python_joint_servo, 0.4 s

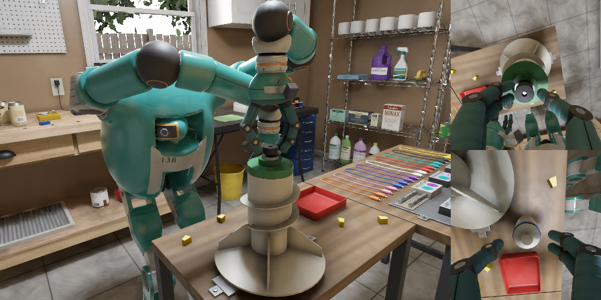R joints 132 19 -96 87 -72 70 92, 407 135 124, -1 0 -100, -100 0 1, 72, tips 0 -45 145, 12 44 146, -12 44 146. L joints 129 38 -76 70 -75 99 -44, 553 8 287, -1 0 -100, -28 -96 0, 36, tips 0 27 145, 12 -26 147, -12 -26 146. Torso joints 388. Base. Camera 993 -393 459, -80 53 -29, 56 83 -3
right.servo_j([2.311, 0.324, -1.677, 1.518, -1.257, 1.221, 1.597])
right.gripper.move(0.072)
right.move_thumb(0.000, -0.045, 0.145)
right.move_index(0.012, 0.044, 0.146)
right.move_middle(-0.012, 0.044, 0.146)
left.servo_j([2.255, 0.656, -1.327, 1.229, -1.309, 1.726, -0.765])
left.gripper.move(0.036)
left.move_thumb(0.000, 0.027, 0.145)
left.move_index(0.012, -0.026, 0.147)
left.move_middle(-0.012, -0.026, 0.146)
torso.move(0.388)
base.move(0.000, 0.000, 0.000)

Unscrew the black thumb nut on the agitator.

right.servo_j([2.308, 0.323, -1.678, 1.518, -1.258, 1.220, 1.597])
right.gripper.move(0.073)
right.move_thumb(0.000, -0.046, 0.145)
right.move_index(0.012, 0.045, 0.146)
left.servo_j([2.219, 0.651, -1.265, 1.234, -1.352, 1.762, -1.721])
